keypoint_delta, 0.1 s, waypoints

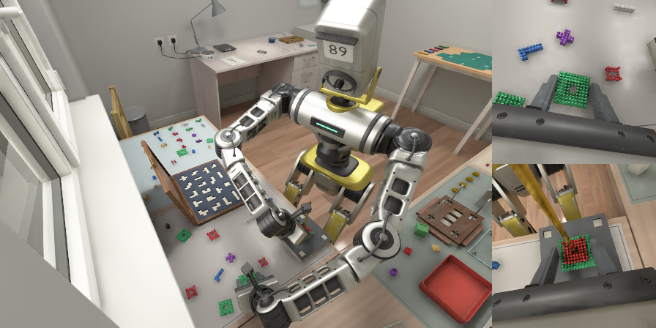R 187 699 472, 58 71 40, 57 0 -82, 50. L 7 744 321, -24 71 66, 94 0 34, 52. Base. Camera 759, 0 66 75, 100 0 0

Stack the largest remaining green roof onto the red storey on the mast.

R472480493499500501500500501 L501493500490500498506500502 B500500500
